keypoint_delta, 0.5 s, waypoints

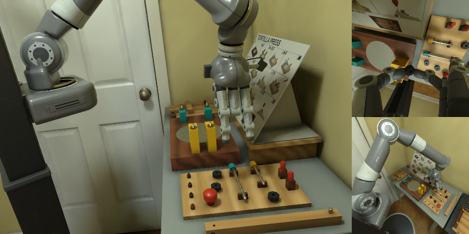R 105 286 711, -9 98 19, 16 20 -97, 17, tips 0 -23 157, 30 106 172, 0 17 160, -30 99 175. Base. Camera 461, -4 36 93, 99 11 0

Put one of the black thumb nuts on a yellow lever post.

R483494517502504480526496524t500505498i500501499m500490495r500500500 B500500500
